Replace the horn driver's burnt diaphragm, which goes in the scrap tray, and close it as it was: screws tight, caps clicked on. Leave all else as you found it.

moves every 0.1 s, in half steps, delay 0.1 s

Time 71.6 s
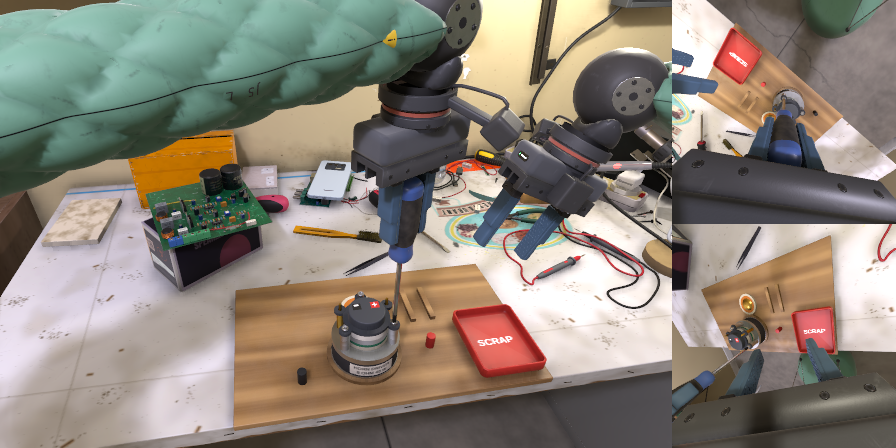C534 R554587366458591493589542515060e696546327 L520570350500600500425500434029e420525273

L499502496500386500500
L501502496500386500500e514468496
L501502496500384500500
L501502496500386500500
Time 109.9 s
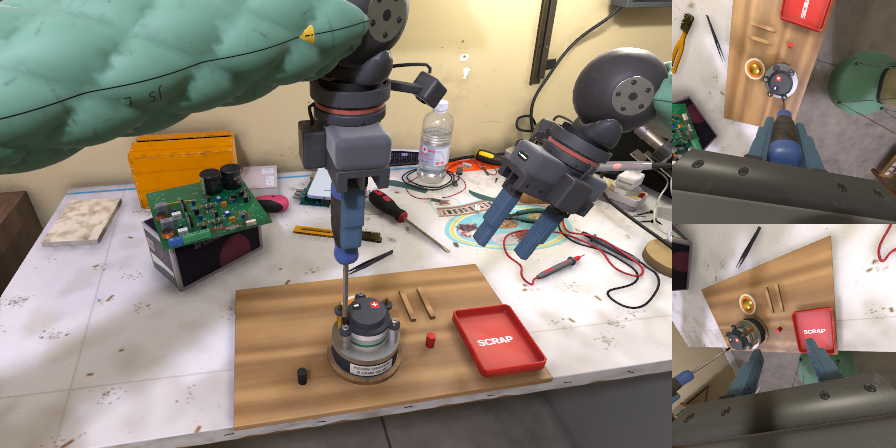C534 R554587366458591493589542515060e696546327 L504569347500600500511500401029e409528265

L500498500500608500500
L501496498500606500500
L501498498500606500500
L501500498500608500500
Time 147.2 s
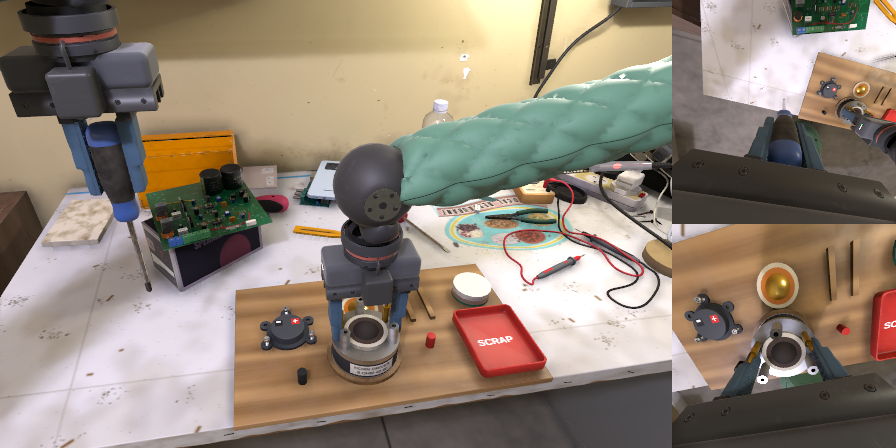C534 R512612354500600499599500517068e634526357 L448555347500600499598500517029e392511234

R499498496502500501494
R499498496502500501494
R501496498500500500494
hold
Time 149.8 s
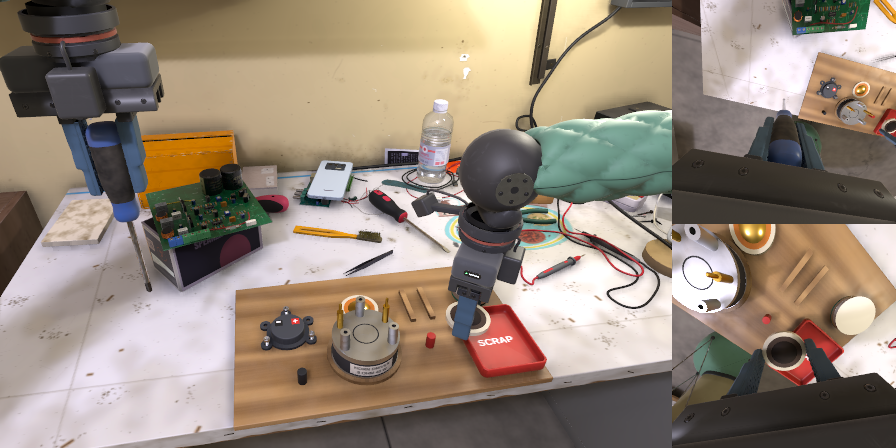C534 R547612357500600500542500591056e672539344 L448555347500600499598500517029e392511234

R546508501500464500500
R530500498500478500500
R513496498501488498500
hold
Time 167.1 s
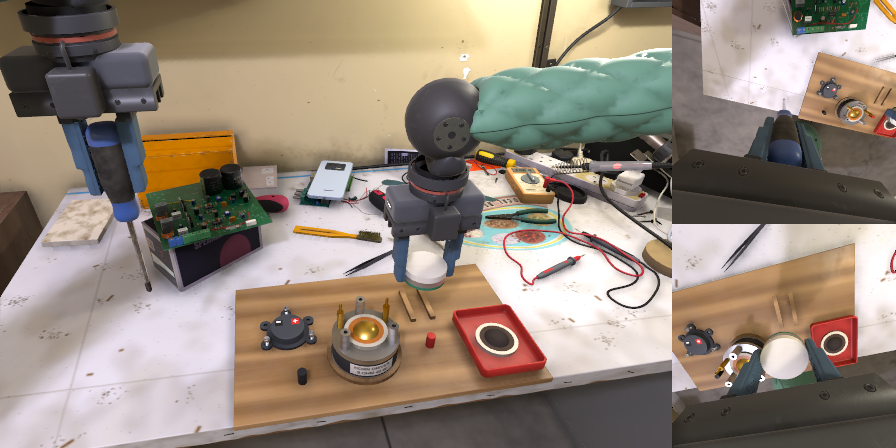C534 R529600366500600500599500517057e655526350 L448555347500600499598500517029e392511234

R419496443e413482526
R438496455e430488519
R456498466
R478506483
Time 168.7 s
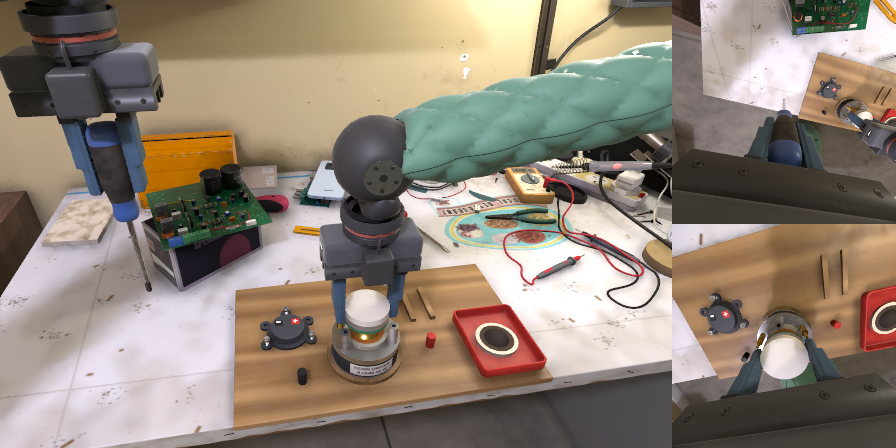C534 R511605354500600500599500517057e635523356 L448555347500600499598500517029e392511234

R501504498
R501506498
R501506498
R501504498
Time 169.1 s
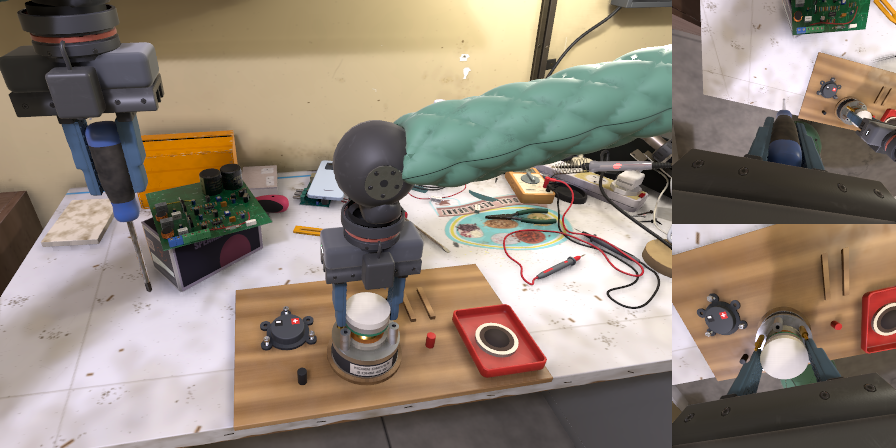C534 R512606354500600500599500517057e635523356 L448555347500600499598500517029e392511234

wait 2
R499496498
hold
R499498498
R499502498
R499506498
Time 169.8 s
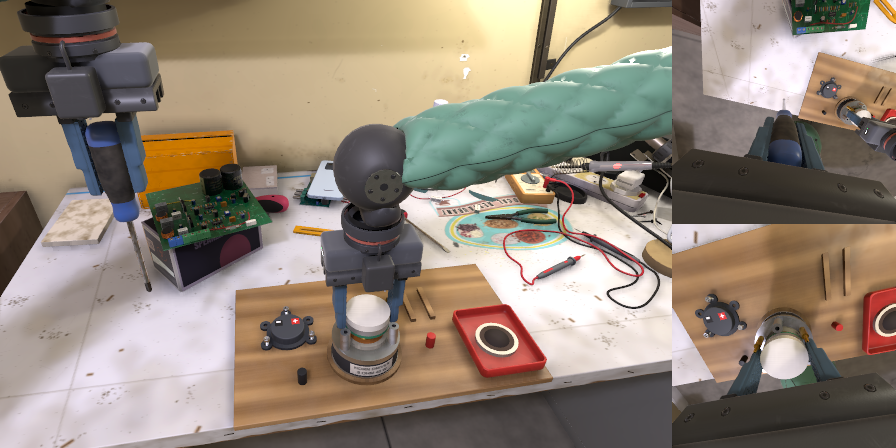C534 R512607354500600500599500517057e635524356 L448555347500600499598500517029e392511234

R501510498
R501512496e486506506
R499510496
R499504498
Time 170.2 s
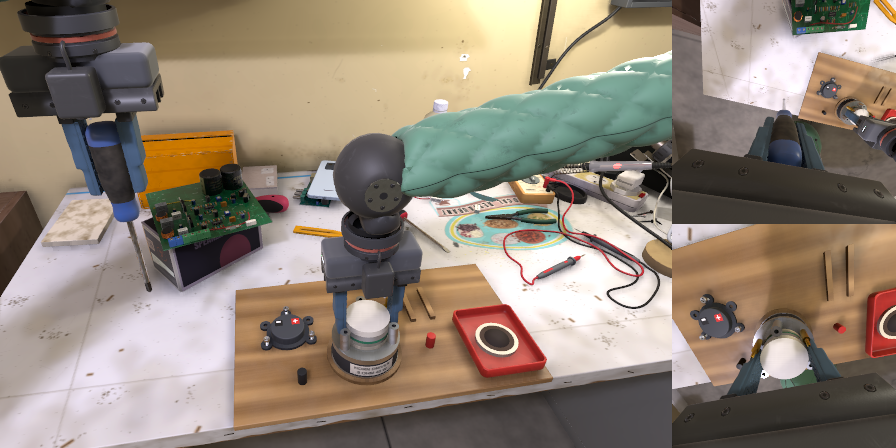C534 R512610354500600500599500517057e635525357 L448555347500600499598500517029e392511234

hold
hold
hold
R499498498500500500511
hold
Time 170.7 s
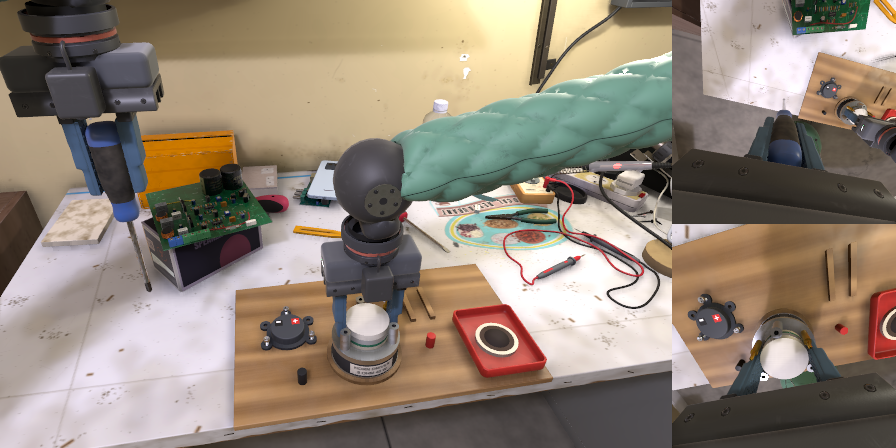C534 R512611354500600500599500517057e634525357 L448555347500600499598500517029e392511234

hold
hold
hold
hold
R501484498
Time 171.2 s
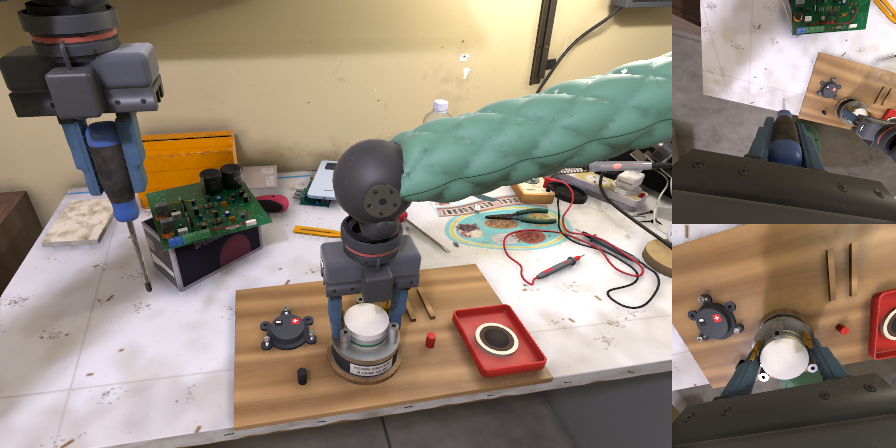C534 R512611354500600500599500517068e634525357 L448555347500600499598500517029e392511234

R501470498
R499454498
R499446498500500500492
R497456497e490484497
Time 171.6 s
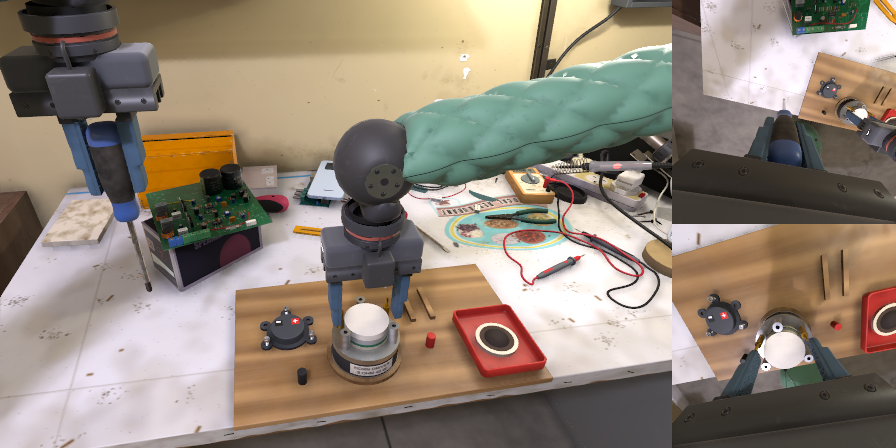C534 R512604354500600500599500517068e635523356 L448555347500600499598500517029e392511234

R490476499
R471488506
R452496515
R429498523
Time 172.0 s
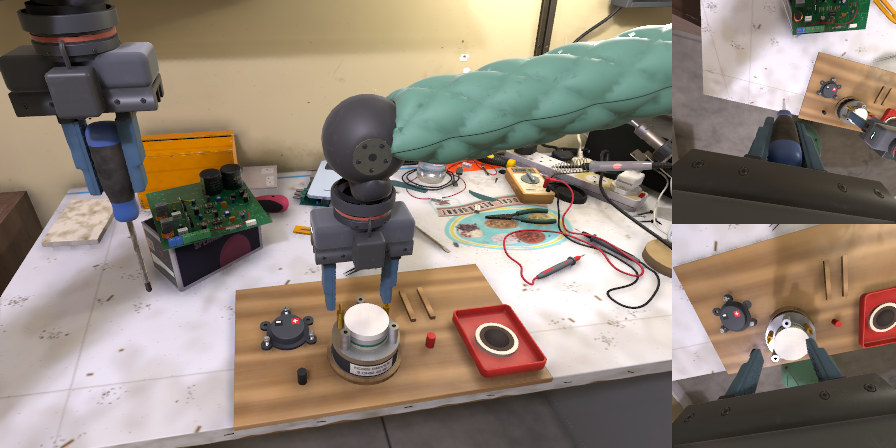C534 R507600355500600500599500517060e633520356 L448555347500600499598501517029e392511234

R415498527e405500518
R417502525
R429510521
R452530513
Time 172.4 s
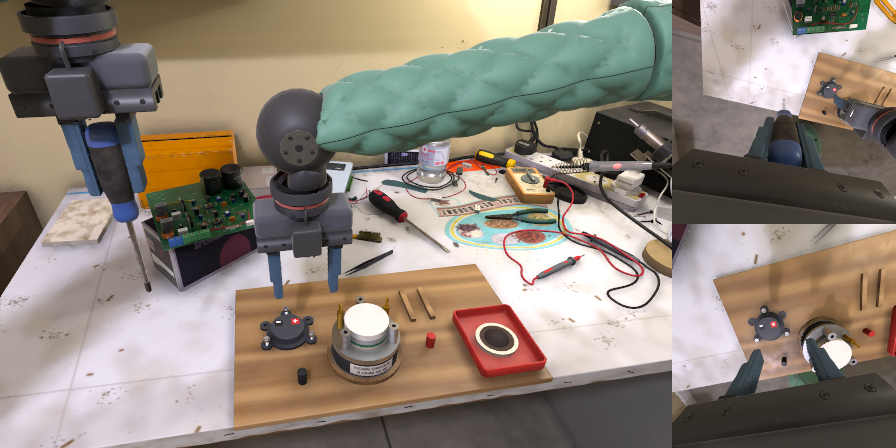C534 R490601361500600499599500517060e616519358 L448555347500600499598500517029e392511234

R475552507
R491558503e471532512
R498552499e476528510
R501536498
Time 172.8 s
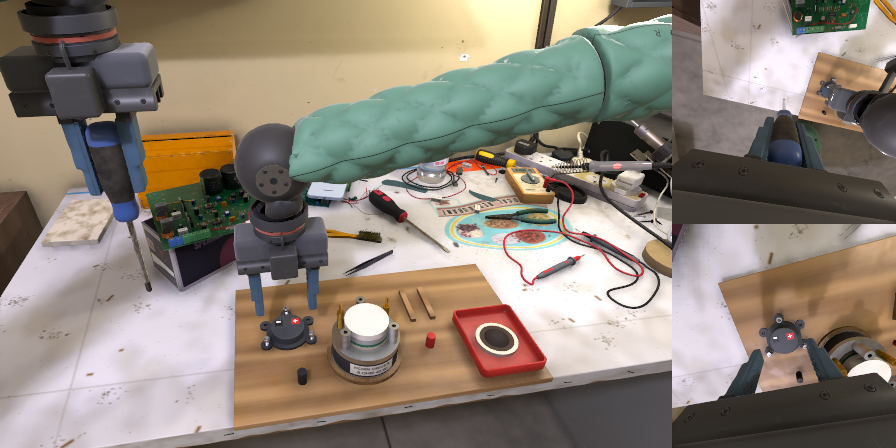C534 R485612363500600499599500517060e607524360 L448555347500600499598500517029e392511234

R501524496
R501510496
hold
hold
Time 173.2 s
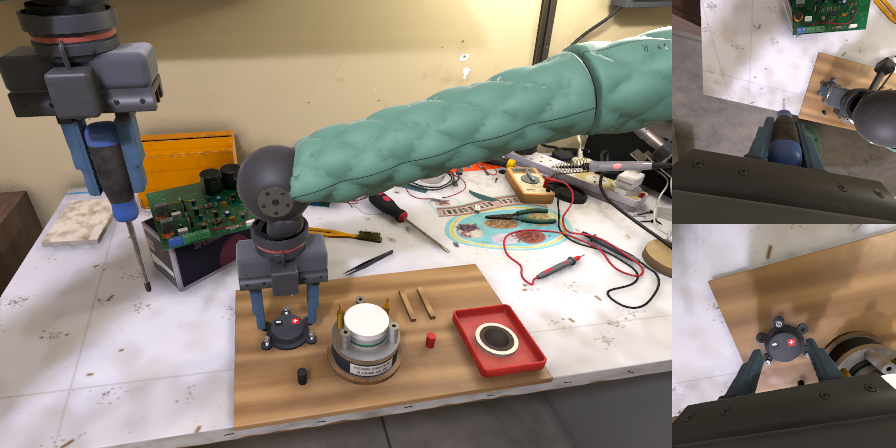C534 R485617363500600500599500517060e607527361 L448555347500600499598500517029e392511234

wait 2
R501506498
R501514498
R501516498
R501514496
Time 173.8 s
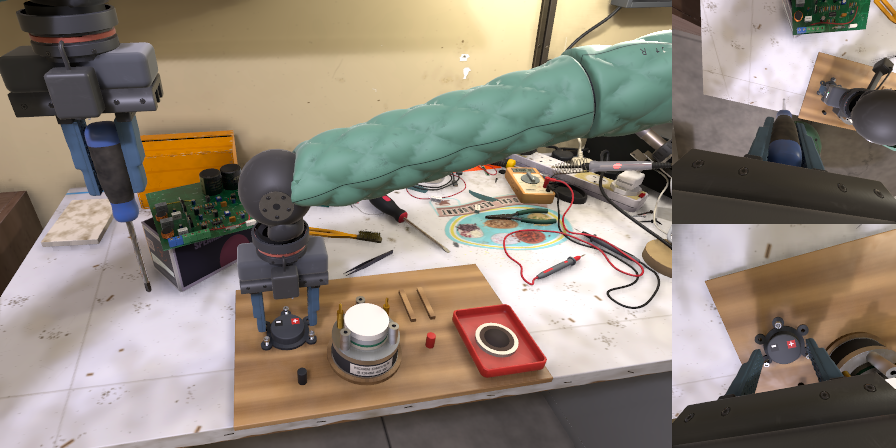C534 R485619363500600500599500517060e606528362 L448555347500600500598500517029e392511234

R499510496
hold
hold
R501496498500502500460
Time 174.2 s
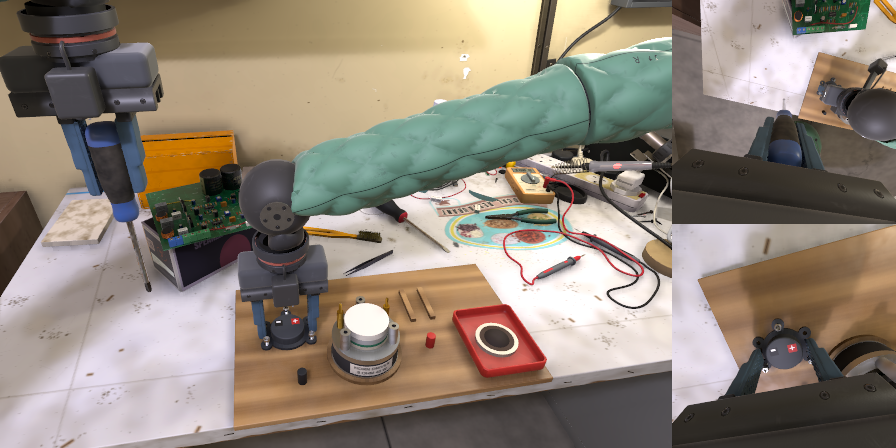C534 R485621362500600500599500517060e606529362 L448555347500600499598500517029e392511234

R501496498500502500460
R501496498500500500460
R501498498500500500490
R501498498500500500490
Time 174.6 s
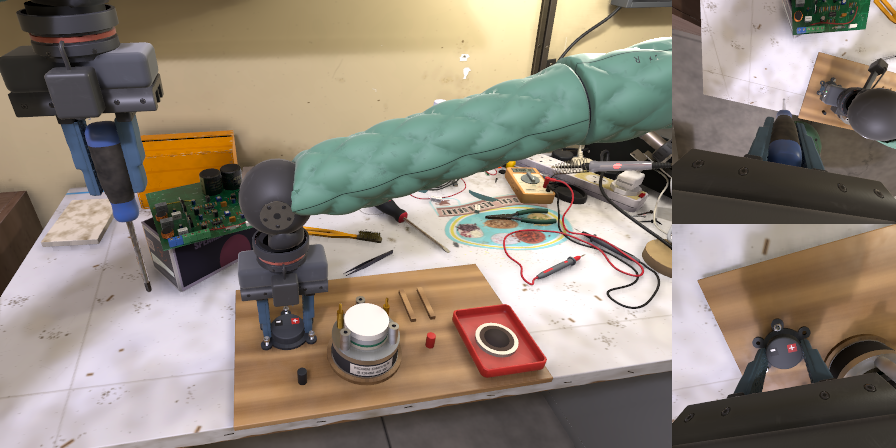C534 R485621362500600499599500517046e606529362 L448555347500600499598500517029e392511234

R501496498502500501490
hold
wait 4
R501484498
R501466498e492490498
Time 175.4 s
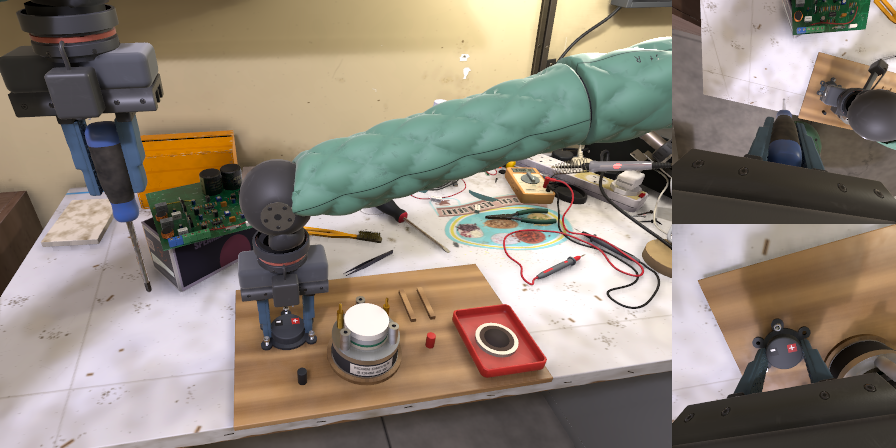C534 R485621363500600500599500517046e606529362 L448555347500600499598500517029e392511234

R501440498e493478494
R501416498e498472491
R503410497e500474492
R508416494e505474491
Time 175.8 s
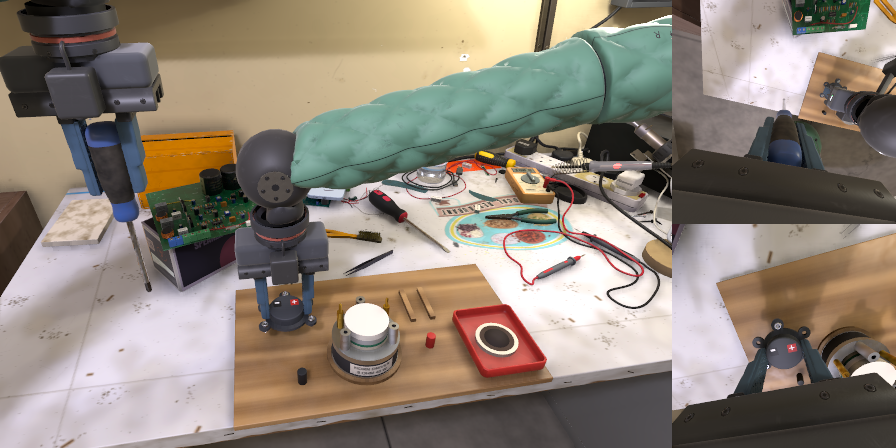C534 R485610363500600500599500516046e608523360 L448555347500600499598500517029e392511234

R527440487
R552466480
R577484473
R589492468e576508491
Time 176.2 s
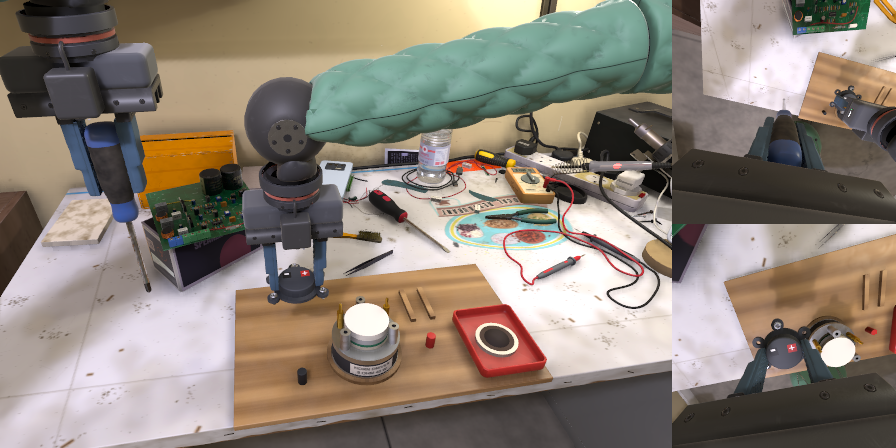C534 R491597360500600500599500516046e616518358 L448555347500600500598500517029e392511234

R586496469e572510490
R571498473e555514491
R543504482e530514496
R520508489e508512502
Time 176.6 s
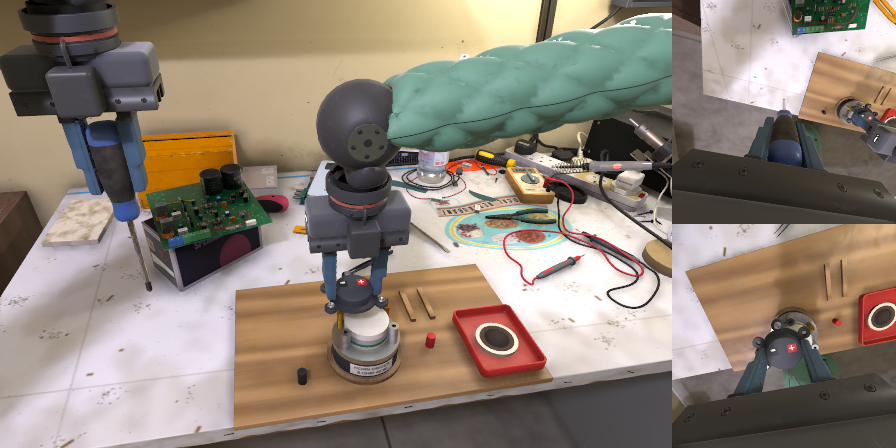C534 R509596355499600501599501517046e634519355 L448555347500600500598501517029e392511234

R506512495e494512507
R501516496e489514507
R501510496e488512507
R501502498e488506505
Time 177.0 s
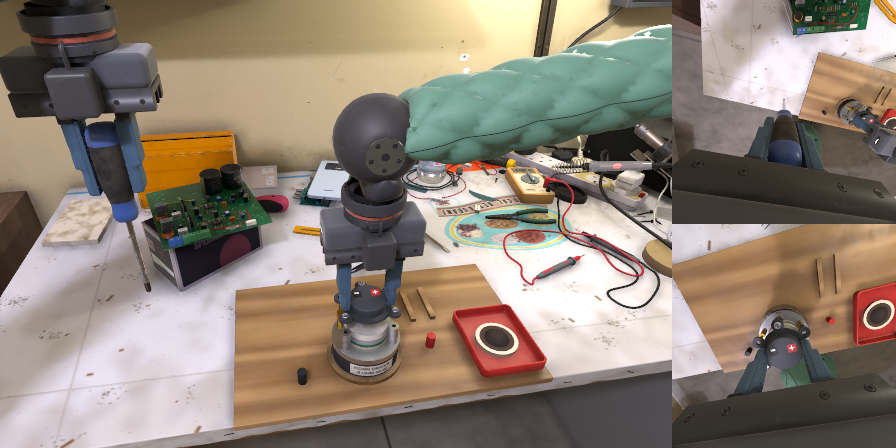C534 R512600354500600500599500516046e636520355 L448555347500600499598500517029e392511234

hold
R499496498
hold
hold
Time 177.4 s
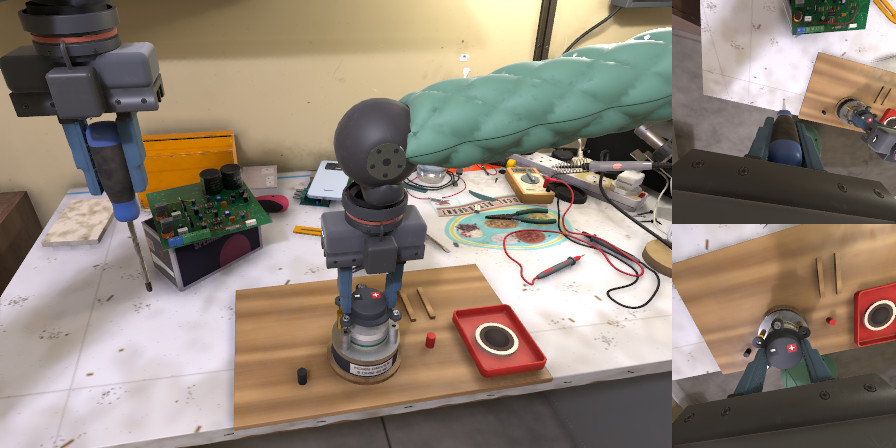C534 R512600354500600500599500516046e636520355 L448555347500600499598500517029e392511234

hold
R499500498
R499502498
R499502496
R499500496
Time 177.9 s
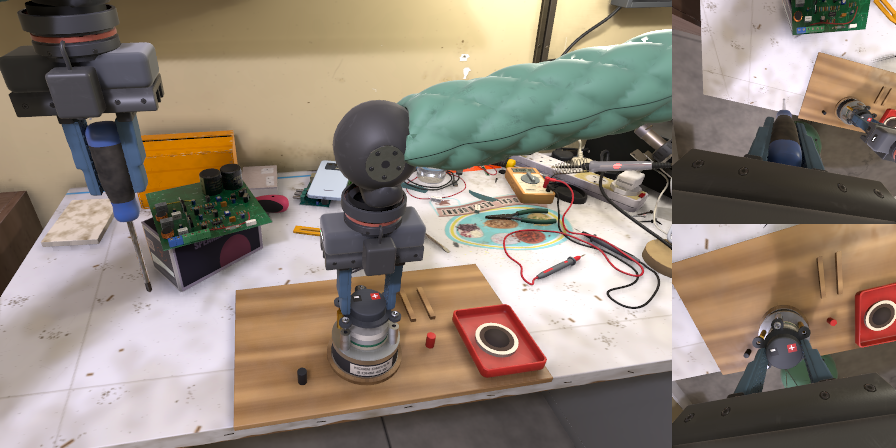C534 R512601354500600500599500516046e636520355 L448555347500600499598500517029e392511234

R499500498
hold
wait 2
R501498496
R501500496
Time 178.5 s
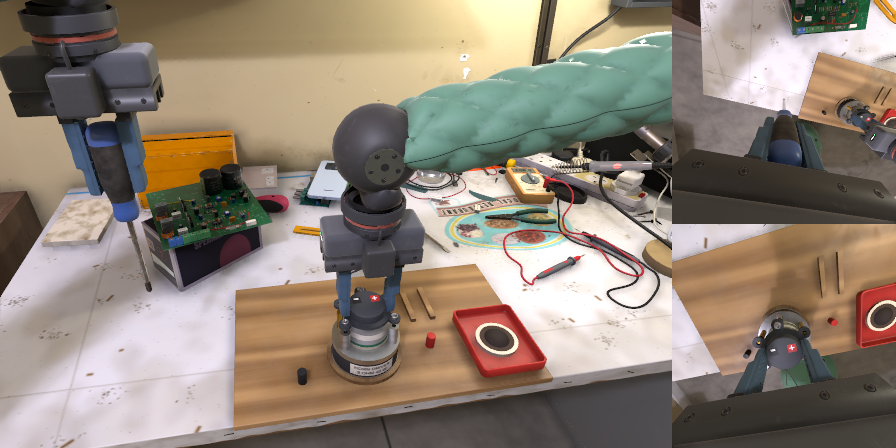C534 R511602354500600500599500517046e635521355 L448555347500600499598500517029e392511234

R499504498
R499504498
R499502498
hold
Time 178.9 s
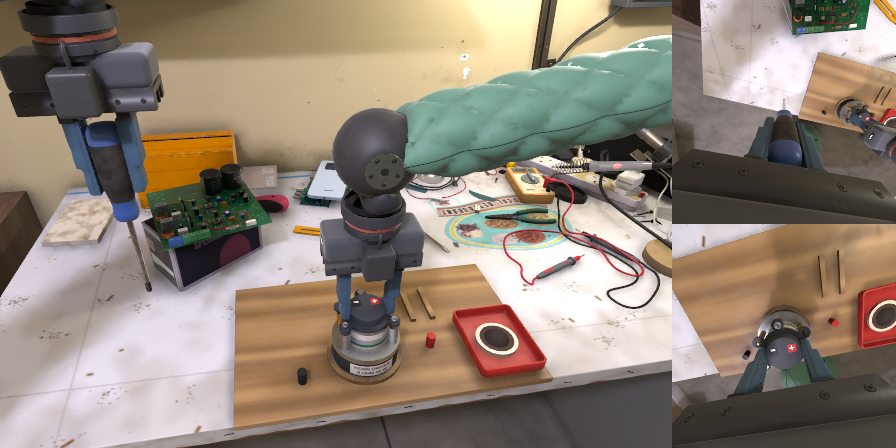C534 R512603353500600500599500517046e635521355 L448555347500600499598500517029e392511234

hold
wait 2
R501498498
R501502498
R501504496
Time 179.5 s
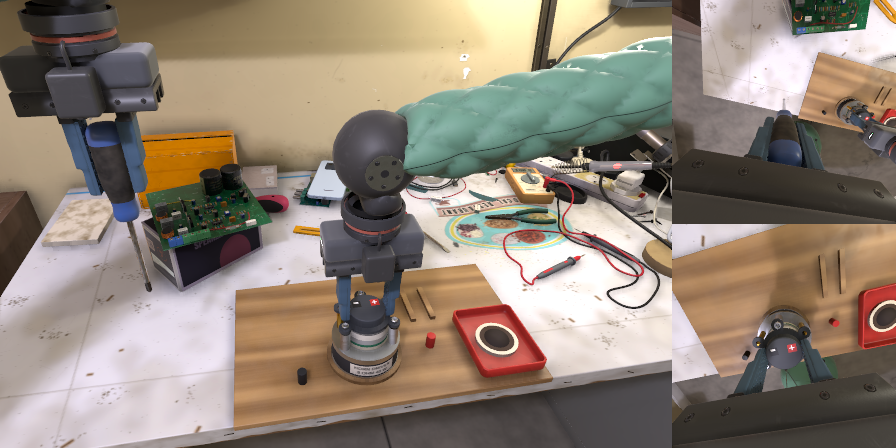C534 R512603353500600500599500517046e635522355 L448555347500600499598500517029e392511234

R501502498
hold
R499498498
hold
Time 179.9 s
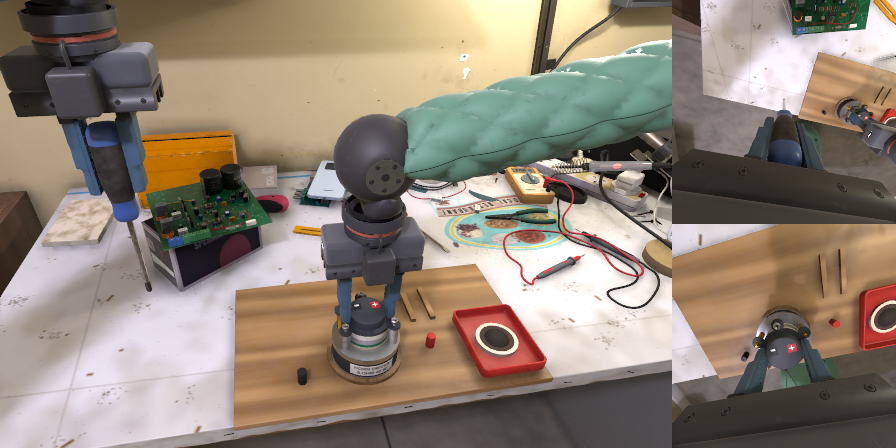C534 R512604353500600500599500517046e635522356 L448555347500600499598500517029e392511234

hold
R499498498500500500514
hold
hold
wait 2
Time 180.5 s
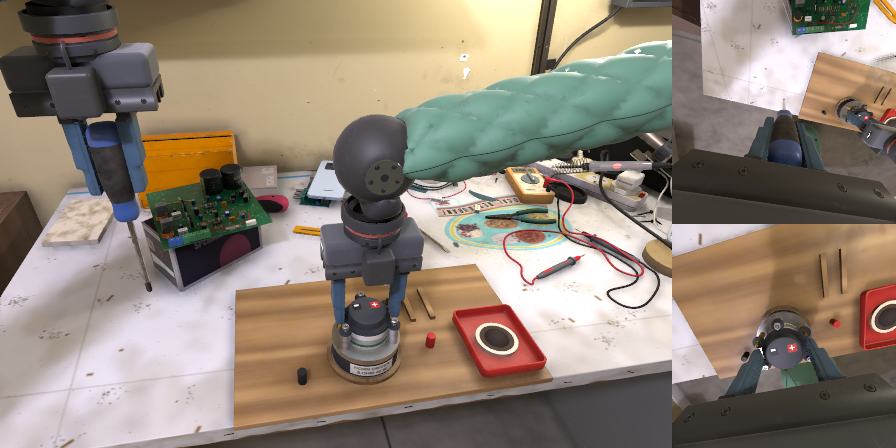C534 R512605353500600500599500517060e635522356 L448555347500600499598500517029e392511234

hold
R501486498
R501474498
R507460498499500502500
R516450501499500504500e521494492 L503498497502498499500
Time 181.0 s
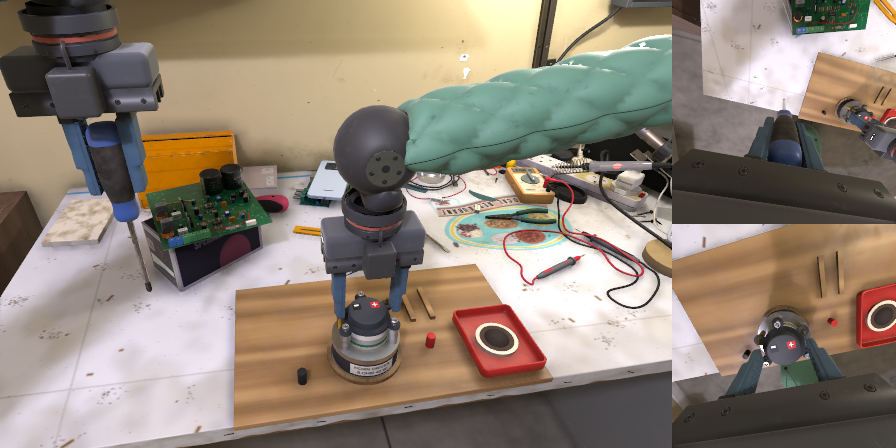C534 R512601354500600500599500517060e636521355 L448555347500600499598500517029e392511234

R541454510498500512500e561508483 L522500496502484499500
R566466516498500520500e600530473 L545504497500466500500
R585476521497500524500 L578508498499444502500
R591480523495500525500 L599512498500428500500
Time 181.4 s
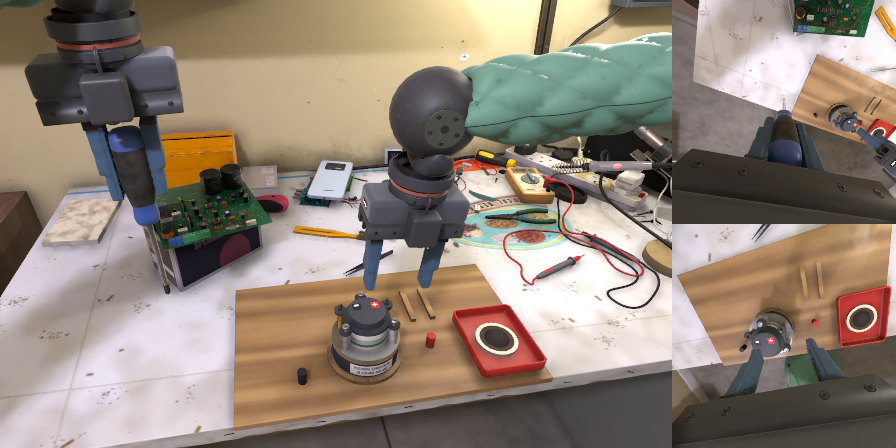C534 R523593356489599499598512517060e651523350 L455556347500600500594500535029e394509236

R593482524495500525500 L606518496500420500500e551472546
R591482523496500526500 L604516495501418498500e554468543
R585480521497500524500 L602514495501420498500e558468544
R578480519496500522500 L599516496501420498500e564468546
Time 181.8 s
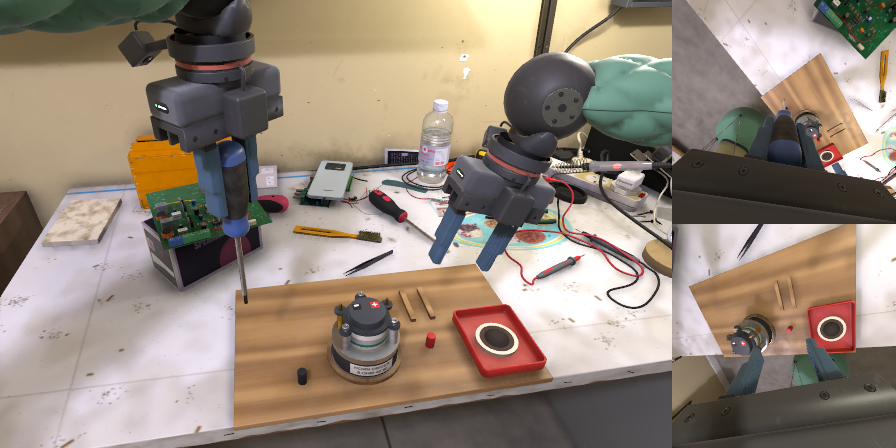C534 R543589363469595495594532516060e680537339 L478561347500600500557500582029e403501243

R556484515497500516500 L601516497500418500500
R535490508499500510500 L599516496500422500500
R514494502 L574516497500440500500
R502496499499500502500 L551516496501458498500
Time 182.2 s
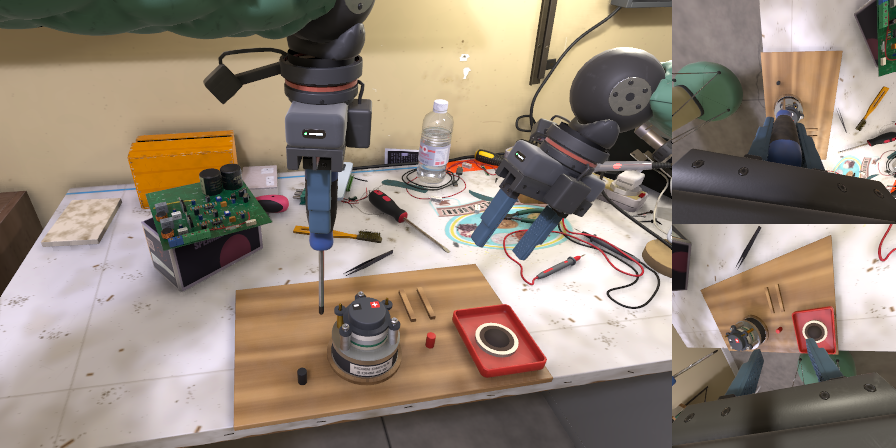C534 R554587366459591493590542515060e695547328 L500565348499600500502500600029e417492251

R497496497 L522512496501480498500
L506506495
L501500498
L501498498
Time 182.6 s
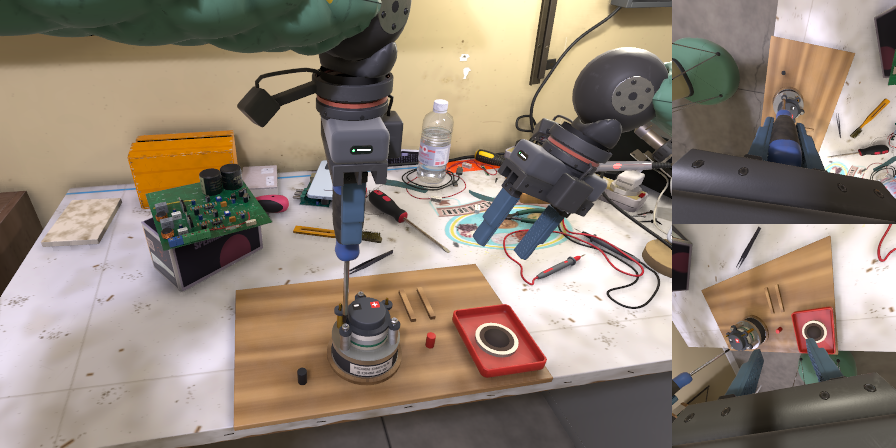C534 R554587366458591493589542515060e695548328 L505568348500600500488500599029e422490253

hold
hold
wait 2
L499496496500498500500
L499500496
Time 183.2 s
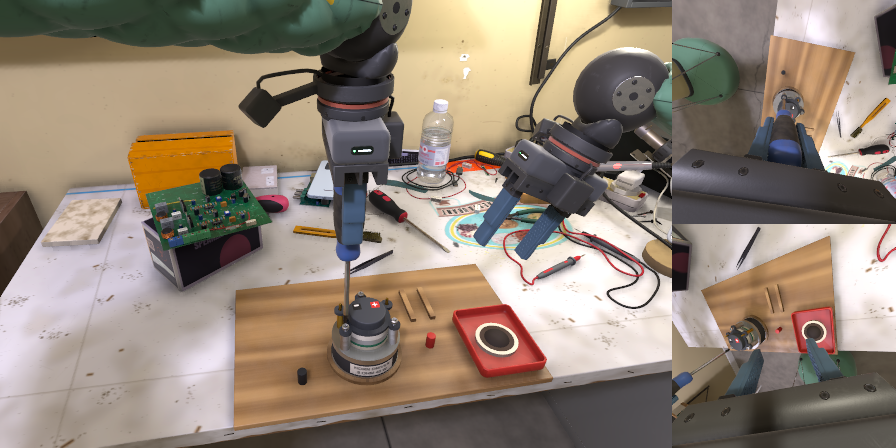C534 R554587366458591493589542515060e696548328 L505568348500600500489500599029e422490254

L499504498
L499506498
L499508498
L499506498502528501500
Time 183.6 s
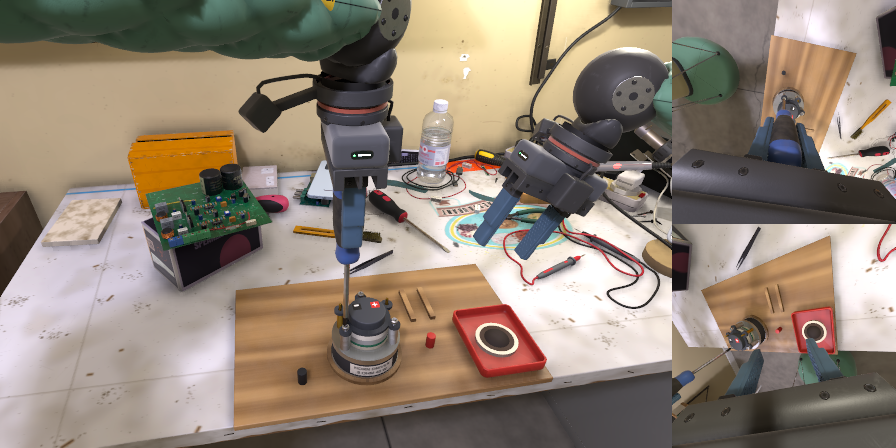C534 R554587366458591493589542515060e696548328 L505569348500600500488500599029e422491254

L499502496500574500500
L499502498500606500500
L499502498500616500500
L497502497501612498500e482556524
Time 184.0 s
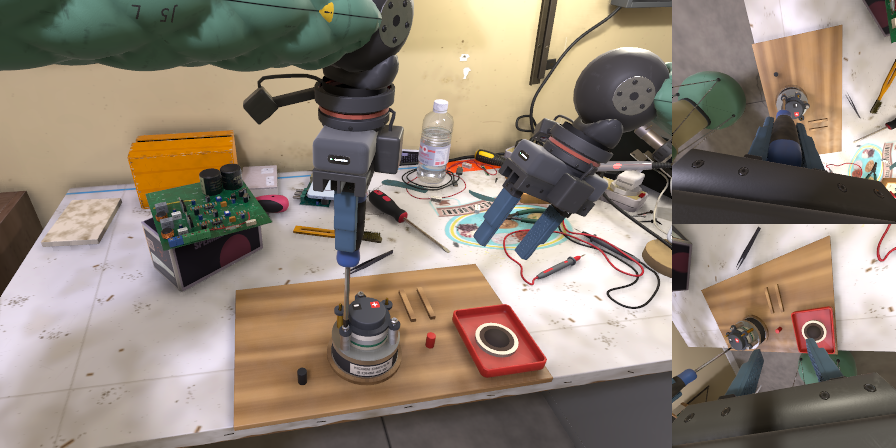C534 R554587366458591493589542515060e696548328 L505570347499600500535500594029e419498256

L497502497501612498500
L499502496500614500500
L499502498500614500500
L499502498500612500500
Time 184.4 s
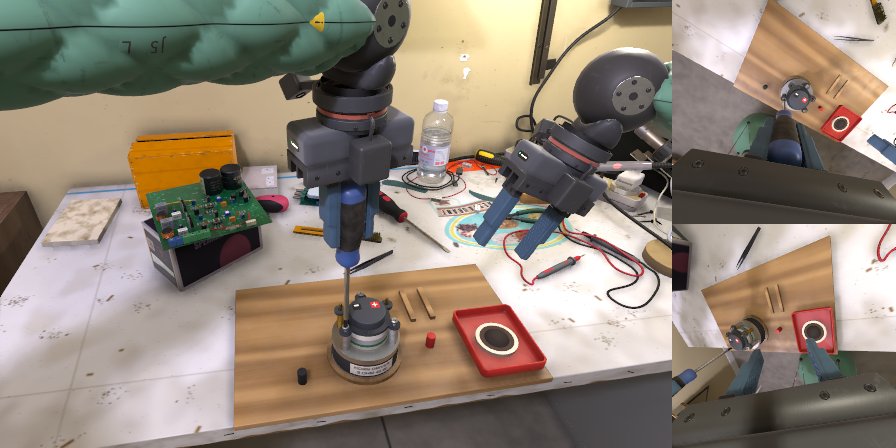C534 R554587366458591493589542515060e696548328 L505570347500600500594500535029e414508259

L499502498500614500500e494550521
L499502498500612500500
L499502498501612498500
L499502498501612498500
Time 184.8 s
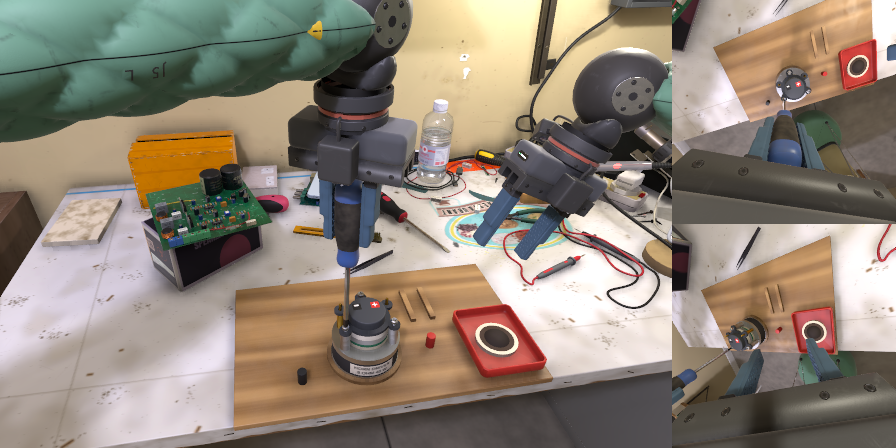C534 R554587366458591493589542515060e696548328 L505570347499600500588501453029e412517262

L499502498500614500500e499544518
L499502498500612500500
L499502498500614500500
L499502498498612499500e501540517
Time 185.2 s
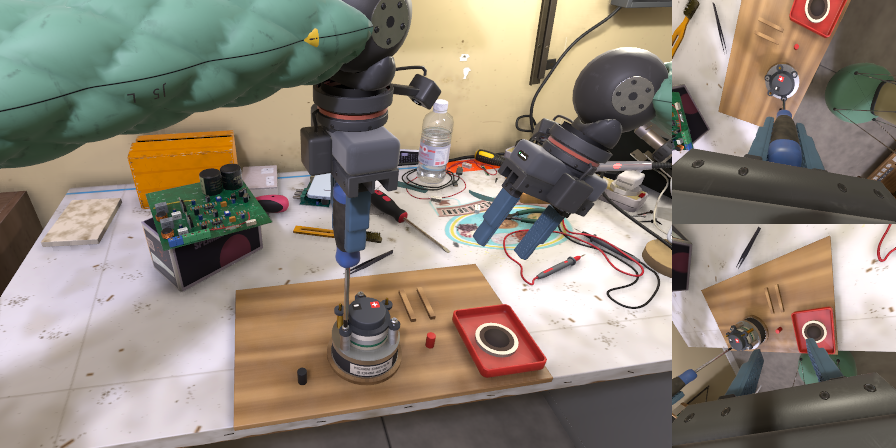C534 R554587366458591493589542515060e696548328 L505570347499600500522500403029e410525264

L499502498498610499500
L499502496500608500500
L499502496500608500500
L499502498498608499500
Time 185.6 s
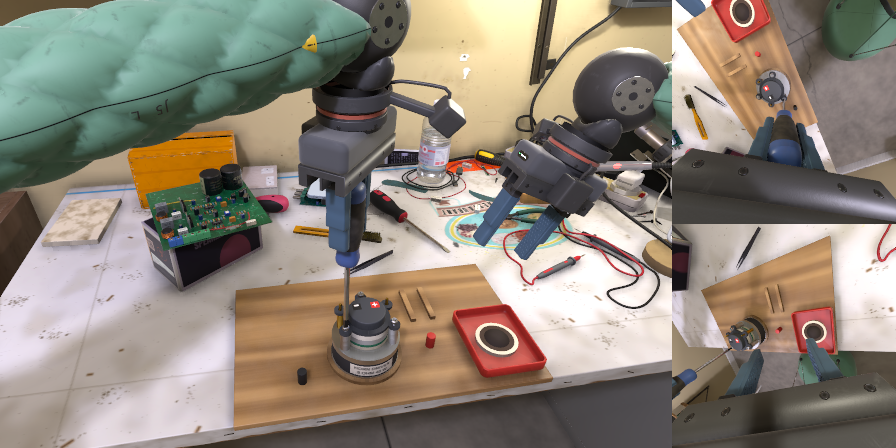C534 R554587366458591493589542515060e696548328 L505570347500600500443500418029e409532266

L499502498498608499500e506532514
L499502496500608500500
L499502496500596500500
L499502498498554499500
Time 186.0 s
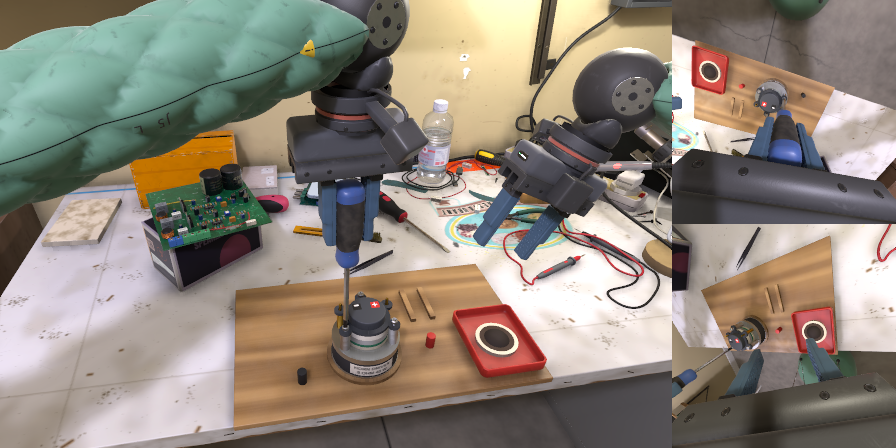C534 R554587366458591493589542515060e696548328 L505570347500600501401500485029e409538268

hold
hold
L501494496499500502500e506488502
L501486496499494502500e509466498
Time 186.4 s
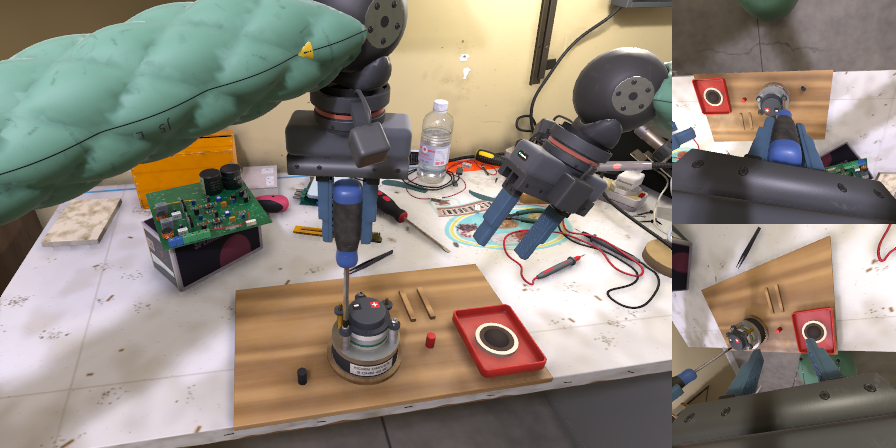C534 R554587366458591493589542515060e696548328 L505570348501600500400501509029e409539268

L499486496500464500500e510452495
L499490496500430500500e508460494
L499494498500412500500e507476498
L499496498500398500500
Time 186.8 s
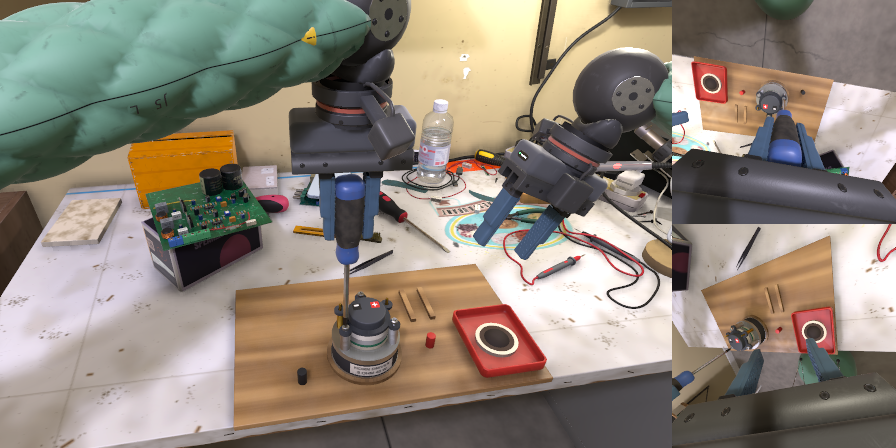C534 R554587366458591493589542515060e696548328 L505569347500600500402500482029e410530266

L499498498500392500500
L499496498502392501500e507472496
L499496496502388501500
L499494496502386499500
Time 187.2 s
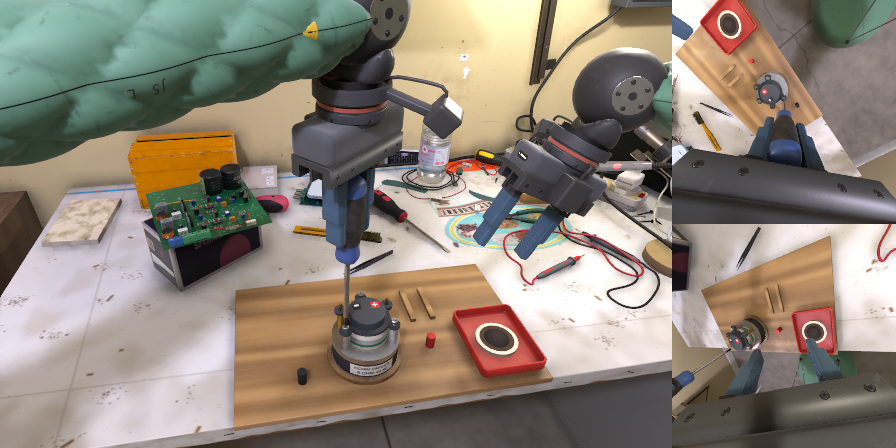C534 R554587366458591493589542515060e696548328 L505569348500600500444499417029e410524264

L499498496501386498500e512470495
L499496498500386500500
L501496498500388500500
L501496498500390500500e516468496
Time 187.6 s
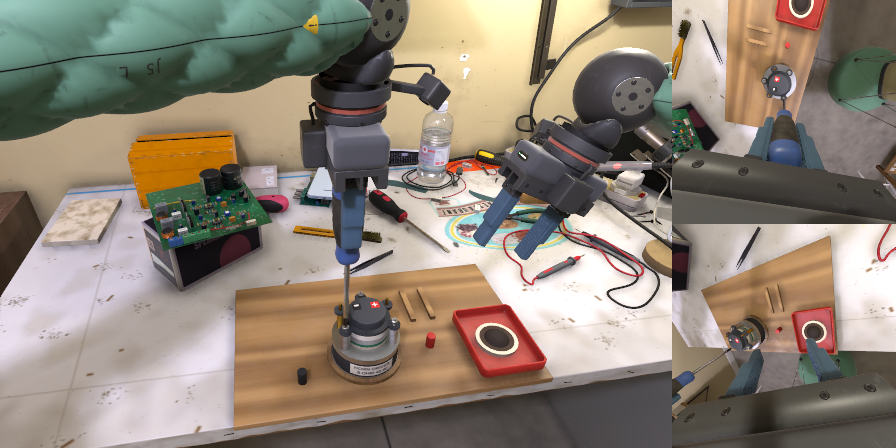C534 R554587366458591493589542515060e696548328 L505569347500600500527500404029e412515261

L499496496500390500500
L499494496502386501500
L501496498502388501500e522462496
L501498498500388500500
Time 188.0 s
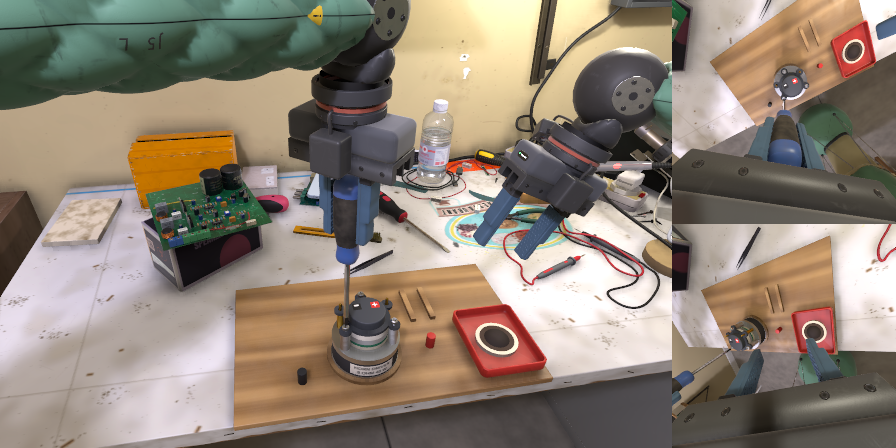C534 R554587366458591493589542515060e696548328 L505569347500600500590500456029e414506258

L501496498500388500500
L499496498500384500500e531456495
L499496498500382500500
L499496498502382501500
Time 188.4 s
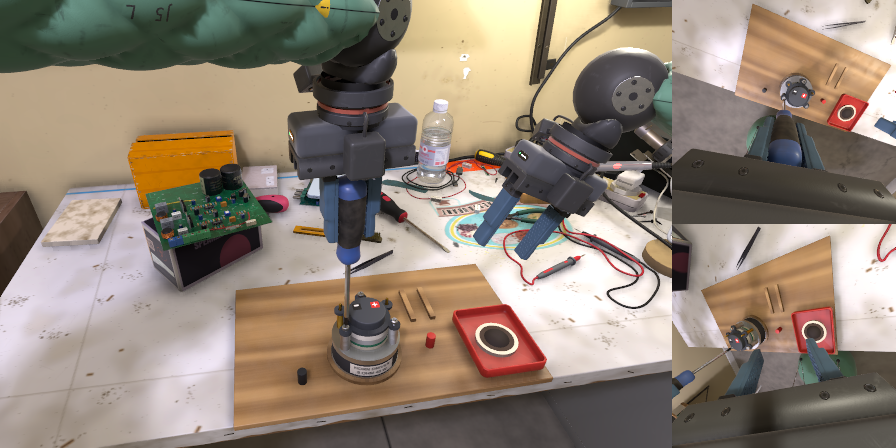C534 R554587366458591493589542515060e696548328 L505569348500600500592500539029e419496255

L499498498502384501500e541454495
L501500498500384500500
L501502498500382500500
L499502498500414500500
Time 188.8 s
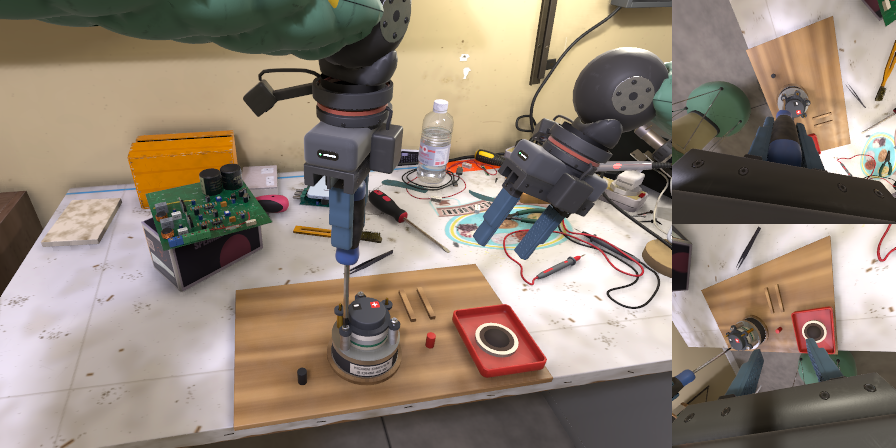C534 R554587366458591493589542515060e696548328 L505569348500600500527500596029e427484252

L499502498500464500500
L497502497501524498500
L499502496501578498500e474546524
L499502496500608500500
